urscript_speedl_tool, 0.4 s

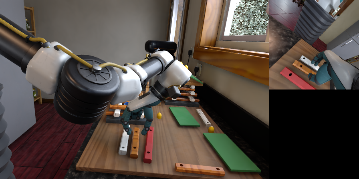R 25 295 526, -3 100 0, -100 -3 6, 32, tips 15 23 124, 23 70 125, 6 70 125, -10 40 66, -21 39 60. Base. Camera 366, 2 28 96, 100 -6 0

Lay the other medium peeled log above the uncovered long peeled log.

speedl(in_tool([0.000, 0.001, 0.009, 0.09, -0.01, 0.00]), a=5)
rq_move(169)
set_thumb([0.000, 0.000, 0.000])
set_index([0.000, 0.000, 0.000])
set_middle([0.000, 0.000, 0.000])
set_ring([0.000, 0.000, 0.000])
set_little([0.000, 0.000, 0.000])
set_base([0.000, 0.000, 0.000])
